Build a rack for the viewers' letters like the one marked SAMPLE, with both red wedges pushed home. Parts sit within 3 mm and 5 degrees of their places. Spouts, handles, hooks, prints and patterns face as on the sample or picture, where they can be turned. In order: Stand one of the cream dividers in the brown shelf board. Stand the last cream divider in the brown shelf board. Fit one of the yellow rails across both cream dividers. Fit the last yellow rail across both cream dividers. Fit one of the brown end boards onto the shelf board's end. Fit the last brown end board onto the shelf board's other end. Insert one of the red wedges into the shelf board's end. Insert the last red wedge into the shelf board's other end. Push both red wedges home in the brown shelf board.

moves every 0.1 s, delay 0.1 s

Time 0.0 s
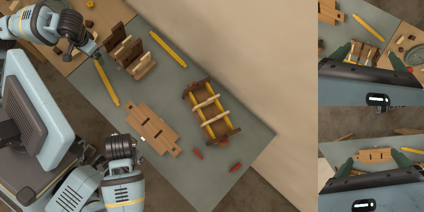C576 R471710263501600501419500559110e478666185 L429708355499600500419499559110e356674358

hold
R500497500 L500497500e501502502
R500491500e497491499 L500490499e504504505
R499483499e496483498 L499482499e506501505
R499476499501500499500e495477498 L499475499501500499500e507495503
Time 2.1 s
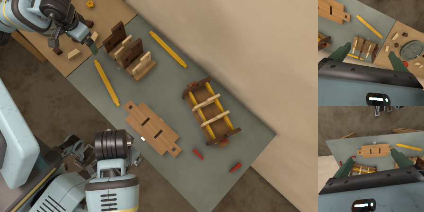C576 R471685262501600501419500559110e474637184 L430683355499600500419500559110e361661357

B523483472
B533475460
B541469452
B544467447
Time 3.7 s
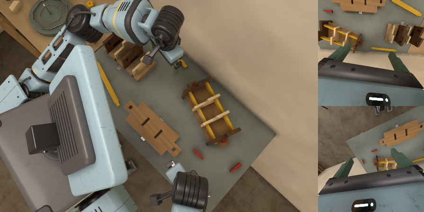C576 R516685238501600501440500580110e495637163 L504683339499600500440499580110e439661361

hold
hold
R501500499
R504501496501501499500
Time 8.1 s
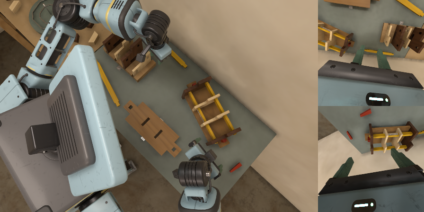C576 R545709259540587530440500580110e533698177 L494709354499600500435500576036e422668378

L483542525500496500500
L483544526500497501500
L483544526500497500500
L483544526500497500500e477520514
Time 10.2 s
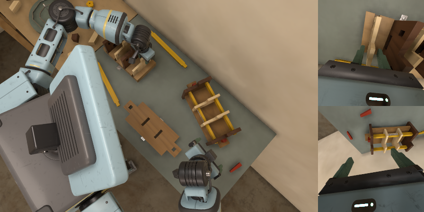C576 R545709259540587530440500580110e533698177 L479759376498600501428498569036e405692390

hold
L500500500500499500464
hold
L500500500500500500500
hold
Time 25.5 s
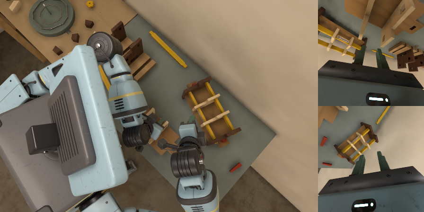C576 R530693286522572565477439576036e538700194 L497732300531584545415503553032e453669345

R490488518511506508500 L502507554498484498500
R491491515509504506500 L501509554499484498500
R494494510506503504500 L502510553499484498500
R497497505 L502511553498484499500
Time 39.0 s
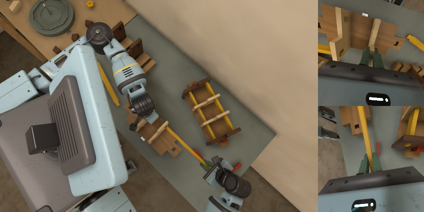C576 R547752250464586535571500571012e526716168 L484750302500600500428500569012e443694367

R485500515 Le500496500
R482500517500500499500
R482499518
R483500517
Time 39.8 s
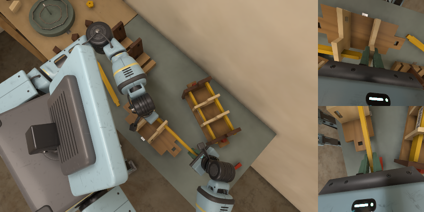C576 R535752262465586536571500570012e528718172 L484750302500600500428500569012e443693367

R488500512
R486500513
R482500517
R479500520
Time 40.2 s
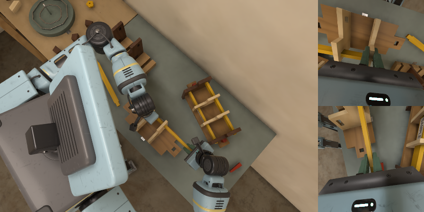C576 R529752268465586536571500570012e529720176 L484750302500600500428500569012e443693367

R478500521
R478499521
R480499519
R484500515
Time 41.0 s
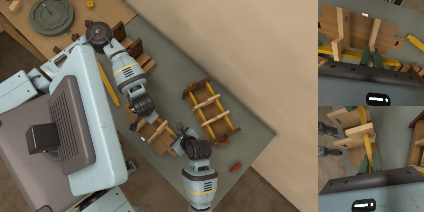C576 R516752281465586536571500570012e531726188 L484750302500600500428500569012e443693367

R500500499500500500518 L500500500500500500520
hold
hold
hold
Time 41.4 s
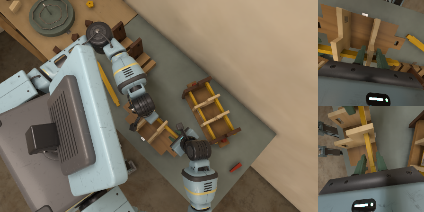C576 R516752281465586536571500570030e531725187 L484750302500600500428500569032e443693367

R501496499 L500496500
R504491497 L500487500
R507483493 L500477500
R510476490 L500469500
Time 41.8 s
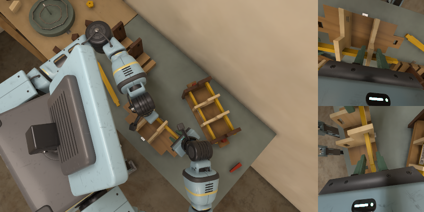C576 R517749280464586536571500570030e531725187 L484746302500600500428500569032e443692367

R509471491 L500469500
R506469494 L500476500
R503473497 L500485500
R501479500 L500493500
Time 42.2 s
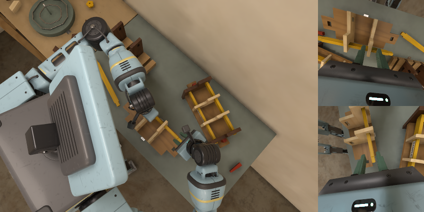C576 R520737276465586536571500570030e533719186 L484735302500600500428500569032e442685366

R500487500
R500494500
hold
hold
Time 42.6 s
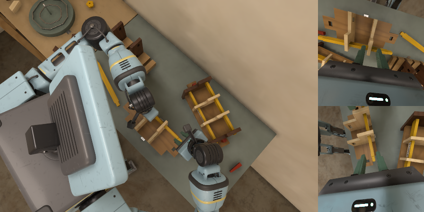C576 R520732276464586536571500570030e534717187 L484734302500600500428500569032e442684366

hold
B498503500
B494508500
B489513500
B485518500
B482523500
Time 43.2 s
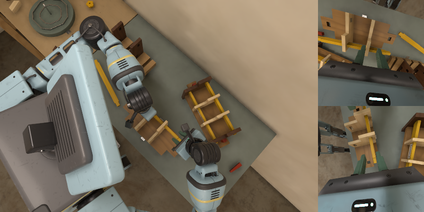C576 R515732278464586536571500570030e527717189 L480734303499600500428500569032e436684368

B479528500
B476531499
B474533499
B473536500
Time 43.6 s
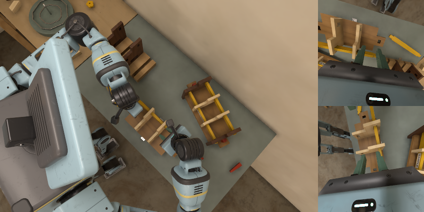C576 R503732281464586536571500570030e516717192 L467734307499600500428500569032e425684371

B472537500
B472537499
B472536499
B473534500
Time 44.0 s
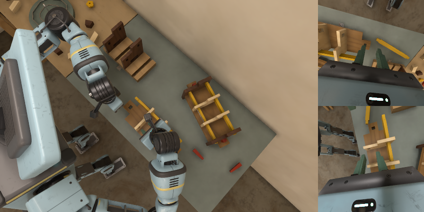C576 R481732287465586536571500570030e492717199 L445734313500600500428500569032e401684378

B475532500
B477529500
B480526500
B484521500
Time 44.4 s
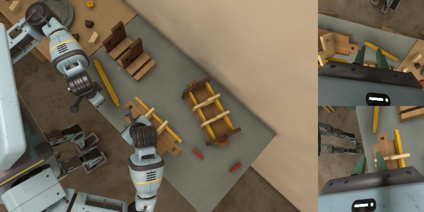C576 R466732291465586536571500570030e480717202 L430734317500600500428500569032e389684381

B487517499
B491512499
B495506500
hold
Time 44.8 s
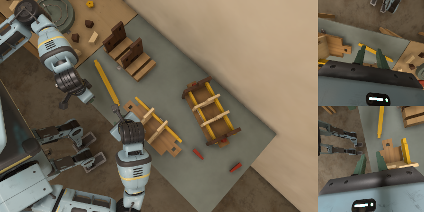C576 R457732294465586536571500570030e470717205 L421734320500600500428500569032e380684384

hold
hold
hold
hold
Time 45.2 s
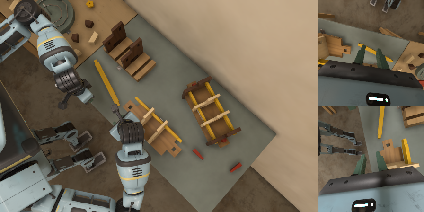C576 R457732294465586536571500570030e470717205 L421734320500600500428500569032e379684384

hold
hold
R498507507500502500503 L500498503499497501500
R494514515499503499508 L499496506498494503500
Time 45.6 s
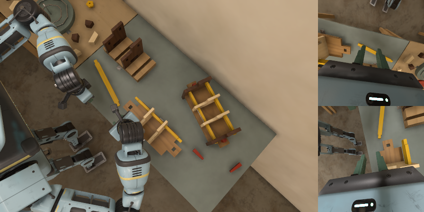C576 R457732294465586536571500570030e470717205 L421734320500600500428500569032e379684384

R490523524499505499500 L498493510497489505500
R488529530499507499505 L497491513496486506500
R487534534498508498500 L497490514495485506500
R486535536498509498503 L498490514495484506500
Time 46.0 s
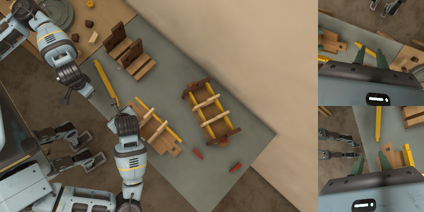C576 R452743305469587537577500564043e470724215 L420730324493600494417497556032e376684388

R486535536498509498500 L498490514495484507500
R487535535498508498500 L498489515495484507500
R487534534499508499500 L498489514495484507500
R487532532499508499500 L498489514495484507503
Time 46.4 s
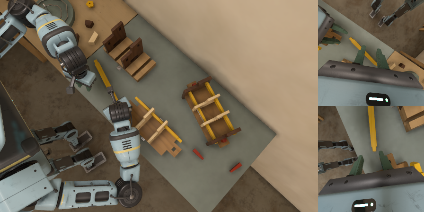C576 R446759320475589538584501554046e467732228 L419726330486598484407492535032e371684392

R490524525499506498500 L498490513495485507500
R493516517499504499500 L498490513496486506500
R497508508 L499493510497489504500
L500495506498492503500
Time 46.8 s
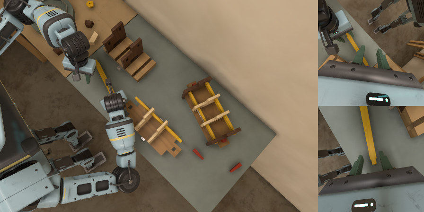C576 R442768329479590538588501547046e464736235 L418722336481595474402485516035e368685395

L500497503
hold
L500500500500500500500
hold
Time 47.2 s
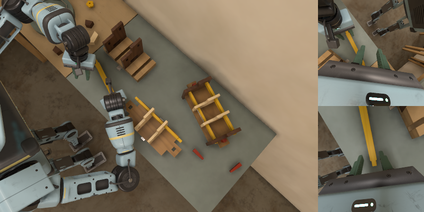C576 R442768330479590538588501547046e464736236 L418720337481594471402483510035e366685396

R500501500
R499508503 L500499501499497501500
R497517507501500499500 L501497503498494503500
R494522509 L501494506497490504500
R494523509e494508506 L501492507496487505500
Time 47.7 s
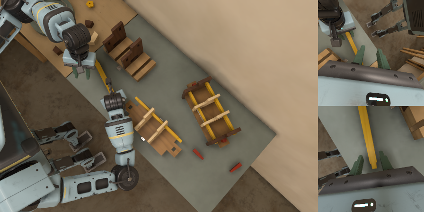C576 R441773332480590539588499547046e463738236 L418720338480593468402480504035e366685396

R495520508e495506505 L502491509495485506500
R497514506e496505504 L503491509495485507500
R498508503e498503502 L503491509495484507500
R500502501500501500460 L502491508495484507500
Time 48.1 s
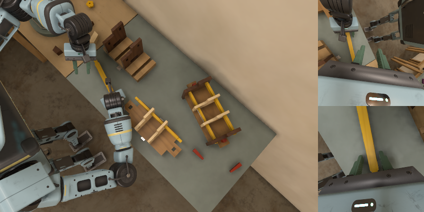C576 R439781335480590539588499547046e461741239 L419716342480588458406471484035e363685398

R500500500500501500460 L502491509495484506500e490498506
R500500500500500500460 L502491509495485506500e491496505
L503491509495484507500
L503491508495484507500
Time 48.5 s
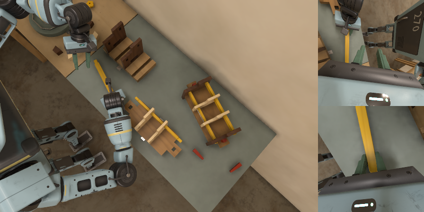C576 R439781335480590539589499546025e461741239 L420712346483583446415460465035e359684400

L503491509495485506500
R500498500 L503491509495485506500
R500490500 L504491509495484507500
R501480500501500499500 L504491509495484507500
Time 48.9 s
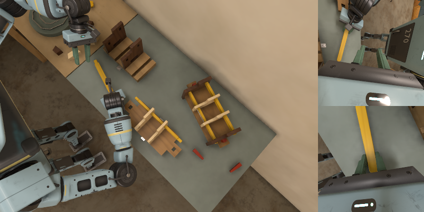C576 R439780335480590539589500546025e461741239 L421708349489577437430449450035e355684402

R502469500504498497500 L503490509495485506500
R504460499507495494500 L503490510495484506500
R507456497509494491500 L503491509495485506500
R509456496511493489500e512481488 L504492508496486506500
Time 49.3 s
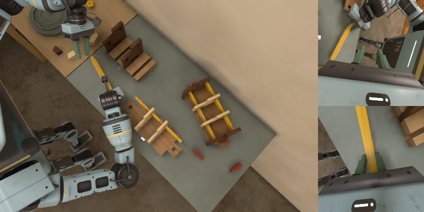C576 R441766335484588544586490550025e463737238 L423704354498571430448439440035e351684404

R512459494512493489500 L503494507497489505500
R515459492512492489500 L502496505498493503500
R517461490511492489500 L501499502499497501500
R519460489512493489500
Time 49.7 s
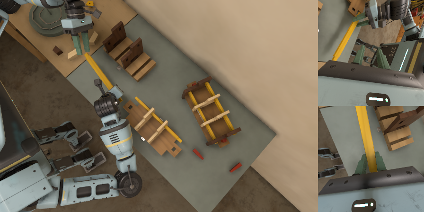C576 R447745331494580559575464556025e469728229 L424702356504568427461434436035e348684405

R519462489512493489500 L500500500500500500500
R519462488511493489500e505483473
R519462488511493489500e504483473
R519461488512492489500e502485472
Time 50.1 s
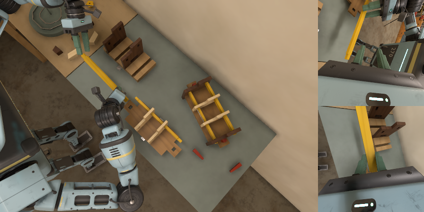C576 R455731326500571571563445555025e471723221 L424701356504568427461434436035e348684405

R518464489511493490500
R516465490510494490500
R511472492508495492500
R508481495506496495500
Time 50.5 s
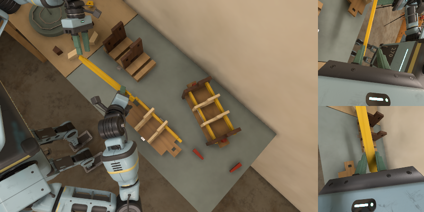C576 R462715322503559581547428551025e471718211 L424702356504568427461434436035e348684405

R504491498503498498500
hold
R500500500
R500500500
L500501498
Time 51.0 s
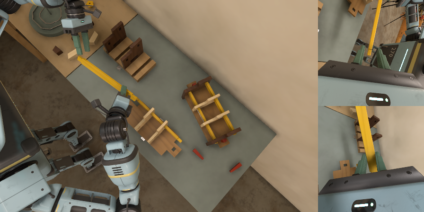C576 R463712321502556583544425549025e471716208 L424702356504568427461434436035e348684405

L500506493
L500513487
L500518482
L500519480500501500500
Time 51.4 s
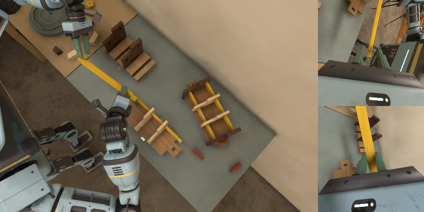C576 R463712321502556583544425549025e471716208 L424704353504569427461434436035e348685405

L500515483
R500500500501500500500 L500510488e500501500
L500506494
hold
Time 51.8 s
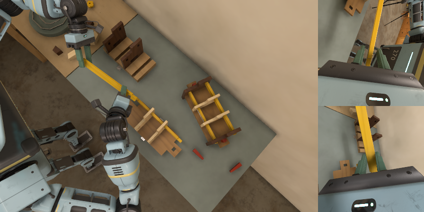C576 R463712321502556583544425549025e471716208 L424711346503569427461434436035e349687405

L500500500
L500500500500500500465
hold
hold
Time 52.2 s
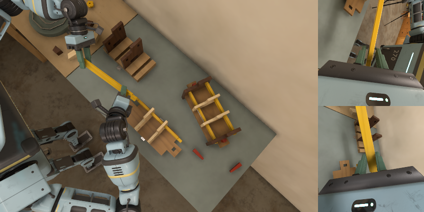C576 R463712321502555583544425549025e471717208 L424711346503569427460434436021e349687405

hold
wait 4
R500500500500500500517
hold
hold
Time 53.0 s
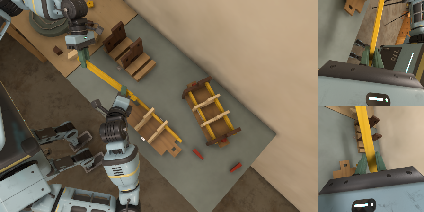C576 R463712321502555583544424549029e471717208 L424711346503569427461434436012e349687405

hold
R500497495
R500491487
R500486478499499499500
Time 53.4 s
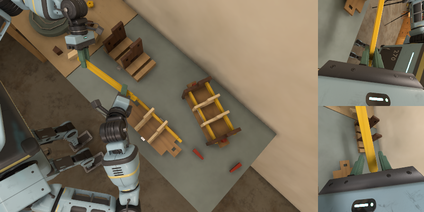C576 R463711320502555583544425549042e471716207 L424711346503569427461434436012e349687405

R501484471498498499500
R505490472495494498500 L500504499501500498500
R510503482492490495500 L500511499503501496500
R514512490491487493497 L499520498505502494500
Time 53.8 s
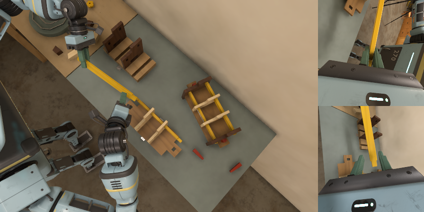C576 R465706308499559580538426555042e469711198 L424713345504570428459436435012e349688406

R515515492490485493500 L499529497508503492500
R514514491490485493500 L499535496510503490500
R514514490490486493500 L499538495511503488500
R515515490489487493500 L499539495511504488500
